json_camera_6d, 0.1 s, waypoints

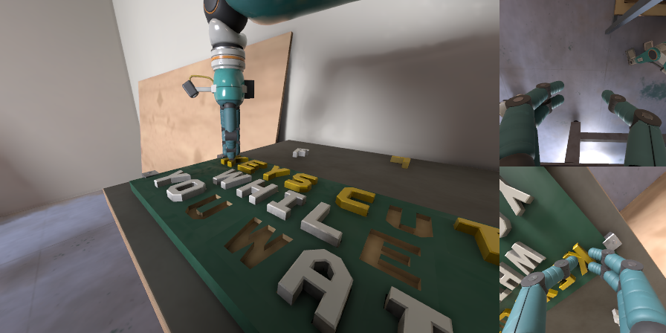R -38 -33 349, 0 94 34, -11 -34 93, 14, tips 0 -16 145, 12 16 147, -12 15 146. L -547 -113 244, 0 94 35, 70 25 -67, 56, tips 0 37 145, 12 -35 147, -12 -36 146. Base. Camera 130, 0 -94 -34
{"right": {"position": [-0.038, -0.033, 0.349], "rotation": [-0.994, 0.033, -0.105, -0.110, -0.340, 0.934], "gripper": 0.014, "thumb": [0.000, -0.016, 0.145], "index": [0.012, 0.016, 0.147], "middle": [-0.012, 0.015, 0.146]}, "left": {"position": [-0.547, -0.113, 0.244], "rotation": [0.710, -0.244, 0.661, 0.704, 0.248, -0.665], "gripper": 0.056, "thumb": [0.000, 0.037, 0.145], "index": [0.012, -0.035, 0.147], "middle": [-0.012, -0.036, 0.146]}, "base": [0.000, 0.000, 0.000]}

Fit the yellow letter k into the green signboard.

{"right": {"position": [-0.038, -0.033, 0.349], "rotation": [-0.993, 0.034, -0.110, -0.115, -0.339, 0.934], "gripper": 0.023, "thumb": [0.000, -0.021, 0.147], "index": [0.012, 0.018, 0.147], "middle": [-0.012, 0.021, 0.148]}, "left": {"position": [-0.546, -0.114, 0.245], "rotation": [0.712, -0.245, 0.659, 0.703, 0.250, -0.666], "gripper": 0.056, "thumb": [0.000, 0.037, 0.145], "index": [0.012, -0.036, 0.147], "middle": [-0.012, -0.036, 0.146]}, "base": [0.000, 0.000, 0.000]}
